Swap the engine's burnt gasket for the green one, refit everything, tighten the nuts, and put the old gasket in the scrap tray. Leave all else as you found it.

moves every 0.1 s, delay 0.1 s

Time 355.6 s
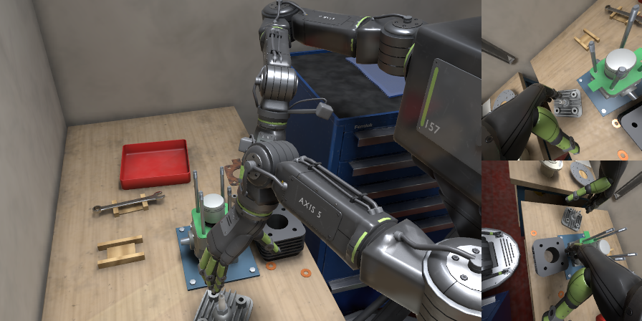C535 R517644433521594527449535421096t515476616i521617617m504618618r487618615l472615595e525583516 L502644380533593513589464529096t515512623i521398625m504394625r487393621l472399604e557589319

R496493513512540488500 L524494510512464480500
R496497508509540485500 L523496511514464481500
R496501504507539484500e495499495 L521502513517464484500
R496504502505539484500e497500496 L520507516520464487500
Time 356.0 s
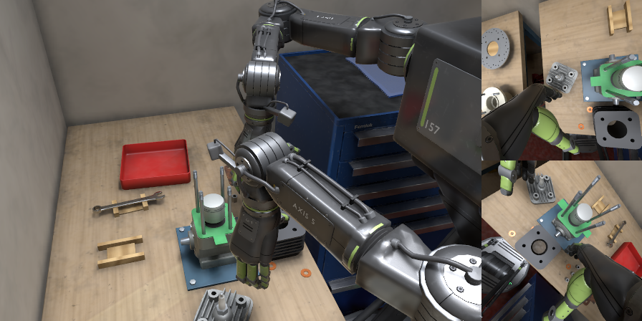C535 R516641438555581518425558469096t515476616i521617617m504618618r487618615l472615595e523582514 L512641387541575552548434557096t515512623i521398625m504394625r487393621l472399604e557593320

R497505501502540484500e503504503 L520510517522463490500
R498506502499540483500e509505510 L521510518522463493500
R499506503496539483500e514502515 L522510519523464496500
R500506503494539485500 L521510519522465499500
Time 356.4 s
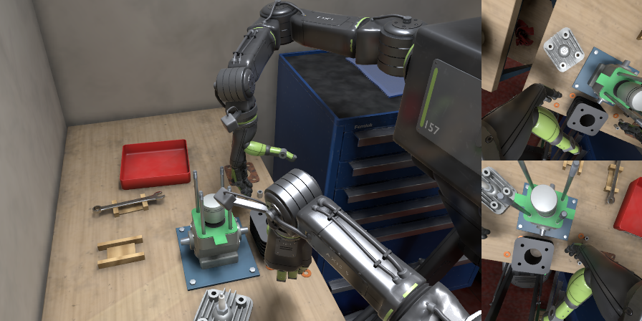C535 R515643438575563478438578513096t515476616i521617617m504618618r487618615l472615595e524583515 L519645396509547588508412547096t515512623i521398625m504394625r487393621l472399604e568607312

R501506503492539486500 L517508515518472500500
R501506503490539487500 L513505511514480500500
R501505502488539489500 L507502505507489500500
R503505501487538491500 L502500501502497500500
